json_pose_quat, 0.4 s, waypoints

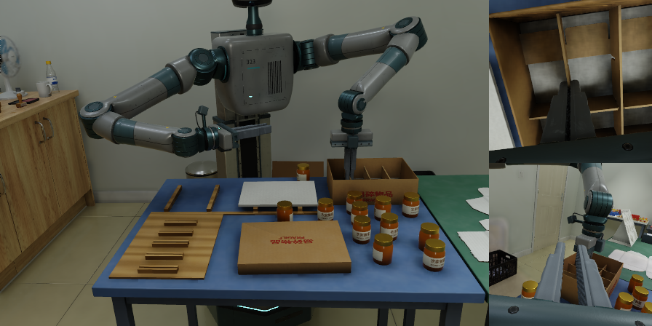R 464 -177 250, 0 100 0, 100 0 0, 16. L 535 97 48, -1 0 -100, 49 87 0, 2. Base. Camera 1588 -747 603, -86 38 -35, 42 91 -5
{"right": {"position": [0.464, -0.177, 0.250], "rotation": [0.498, -0.500, -0.501, -0.501], "gripper": 0.016}, "left": {"position": [0.535, 0.097, 0.048], "rotation": [0.006, -0.253, -0.968, 0.001], "gripper": 0.002}, "base": [0.000, 0.000, 0.000]}

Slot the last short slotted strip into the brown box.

{"right": {"position": [0.464, -0.178, 0.250]}, "left": {"position": [0.535, 0.098, 0.042], "rotation": [0.006, -0.252, -0.968, 0.000], "gripper": 0.000}}
